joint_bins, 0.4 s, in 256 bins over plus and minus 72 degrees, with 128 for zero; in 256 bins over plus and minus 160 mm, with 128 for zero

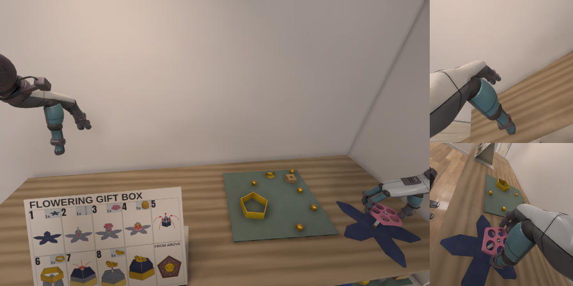R joints 35 87 -31 81 129 -65 -86, 539 -674 913, 0 -1 -100, 45 89 -1, 79, tips 22 7 153, 34 111 155, 9 101 154. L joints 73 53 -23 110 56 -98 30, 714 370 1197, 0 0 -100, -100 0 0, 119, tips 22 14 152, 30 -130 154, 6 -130 154. Torso joints 494. Base. Head -6 33. Camera 195 -10 1481, 83 -9 -55, -11 -99 0

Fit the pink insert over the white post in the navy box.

127 123 127 125 125 129 126 138 128 128 128 128 128 128 128 128 128 128 128 128 128 128 128 128 255 128 128 128 128 128 128 128 128 128 128 128 128 128 128 128
